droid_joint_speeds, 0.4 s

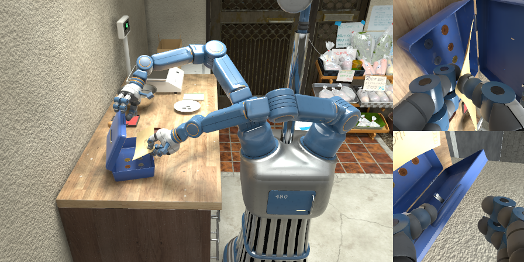R joints -8 -58 -70 97 -19 51 -62, 19 -662 240, 73 -29 -62, 57 -23 79, 50, tips 0 -37 116, 15 36 117, -15 36 117. L joints -57 82 38 72 122 -10 17, 95 -546 120, -21 -79 -58, -2 -59 81, 0, tips 0 10 115, 15 -7 119, -15 -6 119. Torso joints 215. Camera 1210 -330 853, -86 -4 -51, -3 100 -1

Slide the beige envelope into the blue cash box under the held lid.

[0.00, 0.00, 0.00, 0.00, 0.00, 0.00, 0.00, 0.56, 0.000, -0.003, 0.000, 0.000, 0.000, 0.000, 0.000, 0.000, 0.000, -0.14, 0.50, 0.35, -0.79, 0.11, -0.37, -0.46, 1.00, 0.000, 0.000, 0.000, 0.000, 0.000, 0.000, 0.000, 0.000, 0.000, -0.001]
